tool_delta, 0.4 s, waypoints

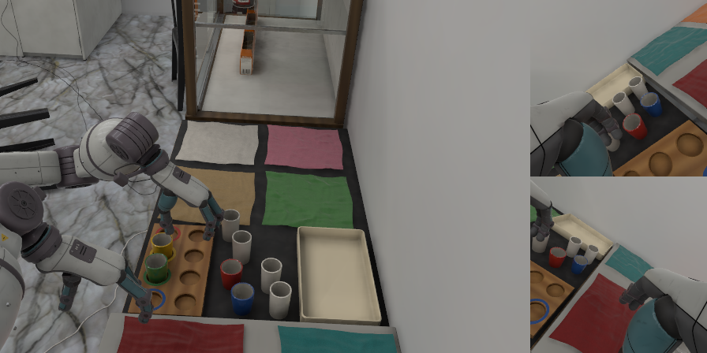R -250 739 612, 0 100 0, 100 0 -3, 119, tips 21 -14 152, 30 130 154, 6 130 155. L -135 795 885, -1 100 -1, -100 0 8, 67, tips 21 -14 153, 30 -101 154, 6 -102 154. Base. Camera 927, 3 58 81, 100 -5 0

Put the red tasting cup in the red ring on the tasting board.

R500500500500500500500 L533400509501499450501t500500500i500500500m500500500 B500500500
